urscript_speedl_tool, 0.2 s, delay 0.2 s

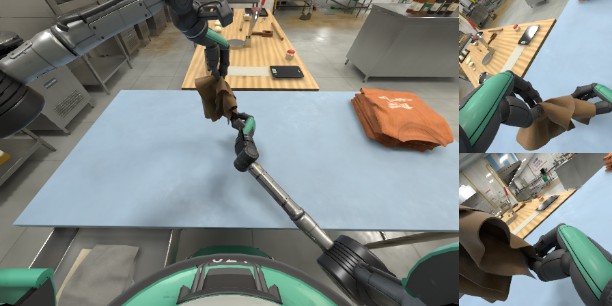R 16 395 474, -57 26 78, 79 -8 61, 0, tips 16 43 122, 21 56 125, 4 57 124, -12 53 122, -28 55 110. L -33 235 477, 0 100 0, -55 0 -84, 0, tips 15 -43 123, 21 -58 125, 4 -58 125, -13 -53 122, -28 -54 109. Base. Head 0 48. Camera 1334, 0 80 61, 100 0 0

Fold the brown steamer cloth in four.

speedl(in_tool([-0.020, -0.033, -0.013, 0.01, -0.14, -0.27]), a=5) # right
rq_move(255) # right
set_thumb([0.000, 0.000, 0.000]) # right
set_index([0.000, 0.000, 0.000]) # right
set_middle([0.000, 0.000, 0.000]) # right
set_ring([0.000, 0.000, 0.000]) # right
set_little([0.000, 0.000, 0.000]) # right
speedl(in_tool([-0.018, 0.017, 0.021, -0.01, -0.02, 0.31]), a=5) # left
rq_move(255) # left
set_thumb([0.000, 0.000, 0.000]) # left
set_index([0.000, 0.000, 0.000]) # left
set_middle([0.000, 0.000, 0.000]) # left
set_ring([0.000, 0.000, 0.000]) # left
set_little([0.000, 0.000, 0.000]) # left
set_base([0.000, 0.000, 0.00])
set_head([0.00, 0.00])
